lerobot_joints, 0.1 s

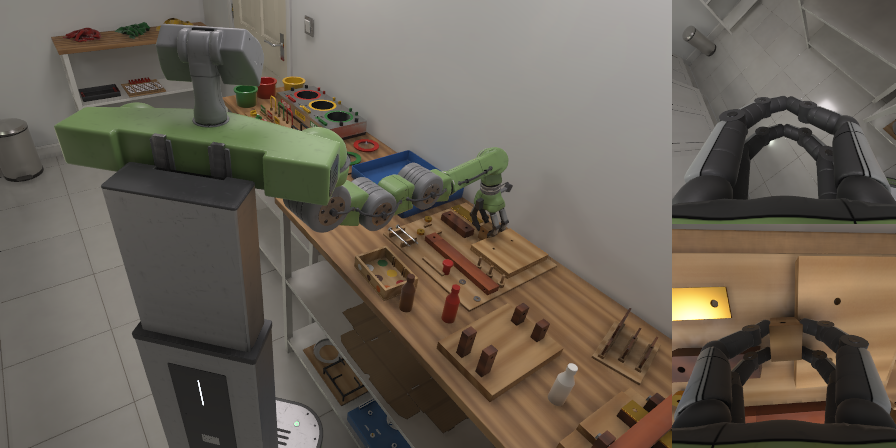R joints 40 65 10 18 143 101 -116, 581 -651 53, 6 -18 -98, -70 -71 9, 28, tips 18 -20 145, 18 24 146, -18 23 146, -18 -21 145. L joints 31 -25 61 110 45 -124 103, 460 418 184, 62 35 -70, 12 -93 -35, 0, tips 18 7 141, 18 -2 142, -18 -4 142, -18 5 142. Torso joints 663. Base. Camera -744 -408 961, 79 16 -59, 22 -97 4
{"right_j1.pos": 40.0, "right_j2.pos": 65.4, "right_j3.pos": 9.9, "right_j4.pos": 17.8, "right_j5.pos": 143.2, "right_j6.pos": 100.6, "right_j7.pos": -116.4, "right_grip.pos": 22, "right_thumb_x.pos": 17.9, "right_thumb_y.pos": -19.7, "right_thumb_z.pos": 145.3, "right_index_x.pos": 18.4, "right_index_y.pos": 23.8, "right_index_z.pos": 145.7, "right_middle_x.pos": -18.4, "right_middle_y.pos": 22.9, "right_middle_z.pos": 145.8, "right_ring_x.pos": -18.4, "right_ring_y.pos": -20.6, "right_ring_z.pos": 144.8, "left_j1.pos": 31.2, "left_j2.pos": -25.0, "left_j3.pos": 60.6, "left_j4.pos": 109.7, "left_j5.pos": 44.9, "left_j6.pos": -124.5, "left_j7.pos": 102.8, "left_grip.pos": 0, "left_thumb_x.pos": 18.4, "left_thumb_y.pos": 7.2, "left_thumb_z.pos": 140.8, "left_index_x.pos": 18.4, "left_index_y.pos": -1.8, "left_index_z.pos": 141.8, "left_middle_x.pos": -18.4, "left_middle_y.pos": -4.4, "left_middle_z.pos": 141.5, "left_ring_x.pos": -18.4, "left_ring_y.pos": 4.7, "left_ring_z.pos": 141.6, "t1.pos": 662.9, "forward.pos": 0.0, "left.pos": 0.0, "turn_left.pos": 0.0}

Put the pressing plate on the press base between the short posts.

{"right_j1.pos": 40.0, "right_j2.pos": 65.6, "right_j3.pos": 9.9, "right_j4.pos": 17.7, "right_j5.pos": 143.0, "right_j6.pos": 100.8, "right_j7.pos": -116.5, "right_grip.pos": 10, "right_thumb_x.pos": 17.9, "right_thumb_y.pos": 23.7, "right_thumb_z.pos": 115.6, "right_index_x.pos": 18.4, "right_index_y.pos": -34.4, "right_index_z.pos": 98.9, "right_middle_x.pos": -18.4, "right_middle_y.pos": -35.3, "right_middle_z.pos": 98.1, "right_ring_x.pos": -18.4, "right_ring_y.pos": 33.1, "right_ring_z.pos": 101.8, "left_j1.pos": 31.3, "left_j2.pos": -25.0, "left_j3.pos": 60.6, "left_j4.pos": 109.8, "left_j5.pos": 44.9, "left_j6.pos": -124.5, "left_j7.pos": 102.8, "left_grip.pos": 0, "left_thumb_x.pos": 18.4, "left_thumb_y.pos": -17.3, "left_thumb_z.pos": 122.6, "left_index_x.pos": 18.4, "left_index_y.pos": 32.1, "left_index_z.pos": 110.7, "left_middle_x.pos": -18.4, "left_middle_y.pos": 30.8, "left_middle_z.pos": 110.1, "left_ring_x.pos": -18.4, "left_ring_y.pos": -31.5, "left_ring_z.pos": 110.3, "t1.pos": 663.0, "forward.pos": 0.0, "left.pos": 0.0, "turn_left.pos": 0.0}
